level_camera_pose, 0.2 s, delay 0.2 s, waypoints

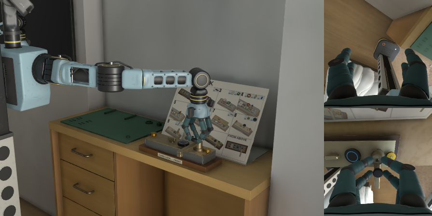R 131 505 1390, 1 100 2, 75 1 -66, 15, tips 19 -17 130, 19 14 130, -19 19 131, -19 -19 131. L -701 356 1998, 0 100 0, 98 0 -21, 112, tips 19 66 131, 19 -66 131, -19 -66 131, -19 66 131. Base. Camera 613, 0 27 96, 100 0 0
R533626598501600502575501434015t500500500i500500500m500500500r500500500 L325589750500600500598500479112t500500500i500500500m500500500r500500500 B500500500

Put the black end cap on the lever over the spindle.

R536627602504600503574499432014m500497500r500502500 L325589750500600500597500478112
